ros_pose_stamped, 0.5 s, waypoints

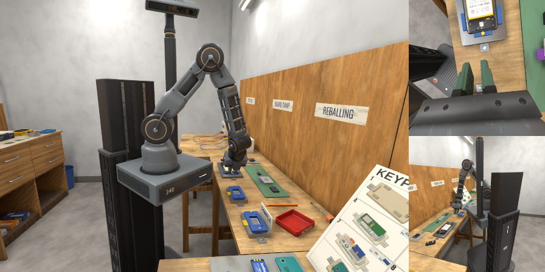R 210 304 84, -41 41 -82, 69 72 1, 17. Base. Camera 678 -438 434, -64 73 -22, 75 66 1
pose: {position: {x: 0.2097, y: 0.3036, z: 0.0836}, orientation: {x: -0.353, y: -0.885, z: -0.118, w: 0.279}}
gripper: {position: 0.0169}
base: {forward: 0.0000, left: 0.0000, turn_left: 0.000}

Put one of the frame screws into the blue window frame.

pose: {position: {x: 0.0818, y: 0.4413, z: 0.0839}, orientation: {x: -0.365, y: -0.920, z: -0.057, w: 0.130}}
base: {forward: 0.0003, left: 0.0000, turn_left: 0.000}
